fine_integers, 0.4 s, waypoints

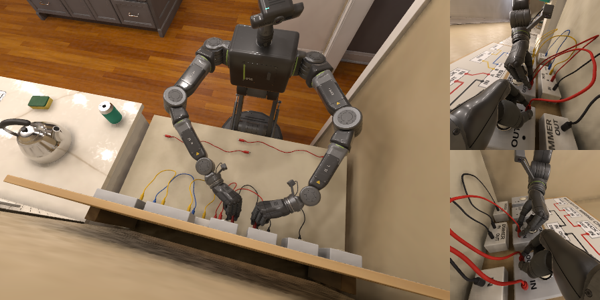R 738 27 140, 78 22 -58, 6 90 43, 0, tips 13 36 124, 17 57 126, 7 45 63, -10 43 56, -22 42 51. L 738 117 142, 67 -31 -67, -1 91 -42, 0, tips 17 -36 124, 17 -58 126, 6 -45 63, -10 -43 56, -22 -42 51. Base. Camera 840 58 1013, -39 -14 -91, -24 97 -4
73807,2653,13994,3090,22112,4597,37,1259,3575,12443,1665,5721,12629,668,4502,6305,-975,4273,5638,-2172,4196,5140,73850,11729,14188,-2096,23571,-5180,24,1707,-3617,12407,1663,-5768,12577,645,-4515,6277,-1025,-4309,5641,-2188,-4191,5130,0,0,0

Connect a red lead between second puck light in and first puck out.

74142,2551,13835,3139,22096,4542,0,1563,5464,11737,1944,3906,11843,665,4450,6352,-985,4219,5695,-2141,4195,5137,74175,11830,14028,-2210,23554,-5139,38,1832,-5288,11796,1887,-4016,11874,640,-4532,6337,-1016,-4325,5634,-2125,-4170,5147,17,1,0
